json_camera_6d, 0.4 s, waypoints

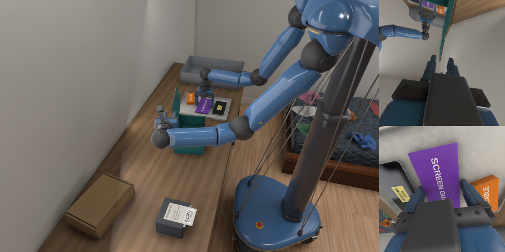R 97 -138 1752, 0 78 62, -96 -17 21, 91. L -88 -51 1236, 10 -45 89, -100 -4 9, 29. Base. Camera 1004, 1 -78 -63
{"right": {"position": [0.097, -0.138, 1.752], "rotation": [-0.266, 0.601, -0.754, -0.964, -0.168, 0.206], "gripper": 0.091}, "left": {"position": [-0.088, -0.051, 1.236], "rotation": [0.008, 0.894, 0.448, -0.995, -0.035, 0.089], "gripper": 0.029}, "base": [0.000, 0.000, 0.000]}

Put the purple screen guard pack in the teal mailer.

{"right": {"position": [0.097, -0.138, 1.752], "rotation": [-0.266, 0.601, -0.754, -0.964, -0.170, 0.204], "gripper": 0.085}, "left": {"position": [-0.088, -0.051, 1.236], "rotation": [0.008, 0.894, 0.449, -0.995, -0.035, 0.089], "gripper": 0.028}, "base": [0.000, 0.000, 0.000]}
